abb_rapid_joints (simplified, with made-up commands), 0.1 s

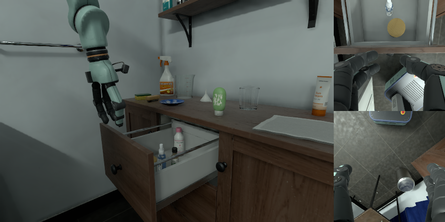R joints -30 33 3 94 -42 77 -68, 531 7 499, 0 0 -100, 0 100 0, 152, tips 0 -92 177, 15 90 178, -15 90 178. L joints 54 14 -15 136 -14 4 80, 218 586 260, 10 11 -99, 74 -67 0, 44, tips 0 34 177, 15 -33 179, -15 -32 178. Torso joints 524. Camera 462 53 403, -13 97 -22, 99 13 -3
T_ROB_R: MoveAbsJ [-29.7,33.3,3.1,94.4,-42.1,76.7,-68.3], v10, fine, tool0;
T_ROB_R: g_MoveTo 152.3;
T_ROB_R: Set_thumb [0.0,-91.8,176.7];
T_ROB_R: Set_index [15.2,90.1,178.2];
T_ROB_R: Set_middle [-15.2,90.1,178.2];
T_ROB_L: MoveAbsJ [54.2,14.0,-14.9,136.4,-13.5,4.0,80.3], v10, fine, tool0;
T_ROB_L: g_MoveTo 44.0;
T_ROB_L: Set_thumb [0.0,33.9,176.9];
T_ROB_L: Set_index [15.2,-32.8,178.6];
T_ROB_L: Set_middle [-15.2,-32.4,178.0];
Set_torso [523.5];

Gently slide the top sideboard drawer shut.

T_ROB_R: MoveAbsJ [-29.8,33.4,3.1,94.4,-42.1,76.7,-68.2], v10, fine, tool0;
T_ROB_L: MoveAbsJ [57.5,18.0,-14.7,140.4,-12.7,-4.1,79.9], v300, fine, tool0;
T_ROB_L: g_MoveTo 44.3;
T_ROB_L: Set_thumb [0.0,33.7,176.9];
T_ROB_L: Set_index [15.2,-32.9,178.5];
T_ROB_L: Set_middle [-15.2,-32.0,177.9];
